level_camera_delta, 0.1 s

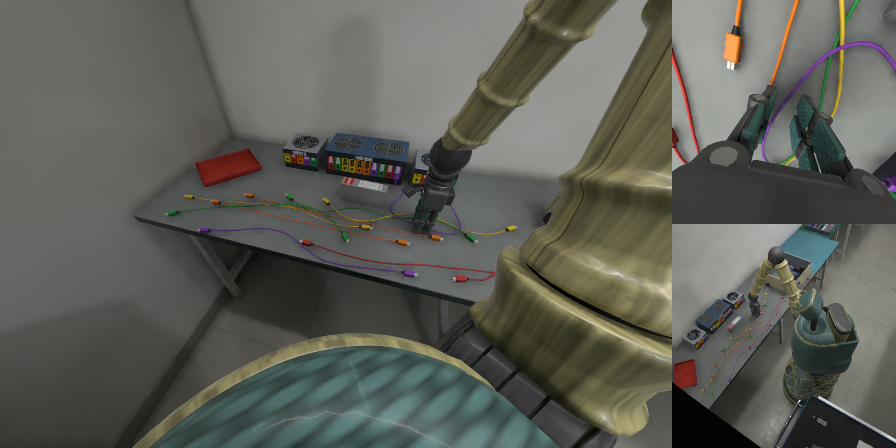R 262 495 475, -1 100 0, 25 0 97, 29. Base. Head -27 46. Camera 527, 0 72 69, 100 0 0

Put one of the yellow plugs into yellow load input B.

R500494499 B500500500 E501500
